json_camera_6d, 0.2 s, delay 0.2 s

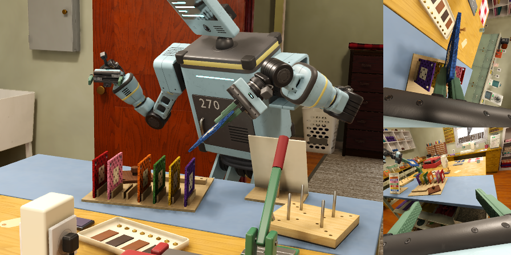R -359 -187 2277, 3 36 -93, -100 -3 -4, 110. L 79 -15 1506, -75 66 -7, -66 -75 -2, 6. Base. Camera 548, 2 -98 -20
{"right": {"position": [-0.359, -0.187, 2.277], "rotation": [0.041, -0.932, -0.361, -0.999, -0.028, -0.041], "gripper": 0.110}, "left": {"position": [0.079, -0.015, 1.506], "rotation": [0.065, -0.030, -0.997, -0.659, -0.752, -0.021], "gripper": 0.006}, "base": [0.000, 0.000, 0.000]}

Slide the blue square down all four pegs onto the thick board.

{"right": {"position": [-0.359, -0.187, 2.277], "rotation": [0.041, -0.931, -0.362, -0.999, -0.028, -0.041], "gripper": 0.110}, "left": {"position": [0.171, 0.023, 1.486], "rotation": [0.097, 0.084, -0.992, -0.434, -0.893, -0.118], "gripper": 0.000}, "base": [0.000, 0.000, 0.000]}
